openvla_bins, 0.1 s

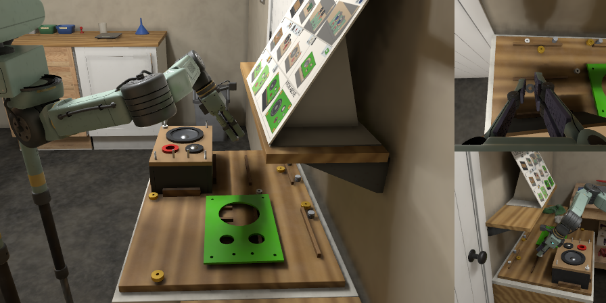R 27 -60 1180, 55 79 27, -3 34 -94, 16. Base. Camera 590, 0 -90 -44

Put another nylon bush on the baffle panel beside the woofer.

116 117 132 127 127 130 0 128 128 128
